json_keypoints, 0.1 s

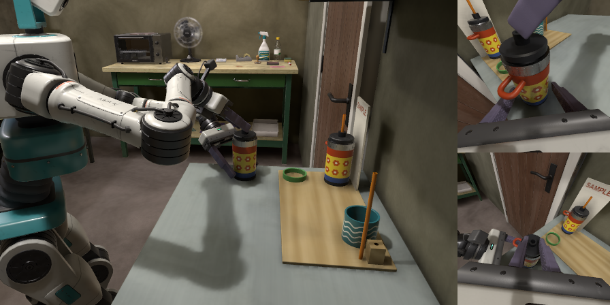R 570 -184 176, 77 9 -63, 12 -99 0, 29. L 580 -175 26, 23 -78 -58, -96 -28 0, 95. Camera 75 -1028 489, 43 82 -38, 88 -47 -1
{"right": {"points": [477.5, -194.5, 251.1, 567.3, -159.2, 175.6, 573.0, -208.0, 175.6]}, "left": {"points": [552.7, -81.0, 95.5, 524.7, -191.0, 26.2, 635.2, -159.3, 26.5]}}

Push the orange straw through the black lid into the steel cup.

{"right": {"points": [462.1, -218.0, 262.7, 553.9, -187.4, 187.5, 557.1, -236.5, 187.6]}, "left": {"points": [546.3, -58.8, 112.5, 518.2, -169.0, 43.5, 628.7, -137.3, 43.7]}}
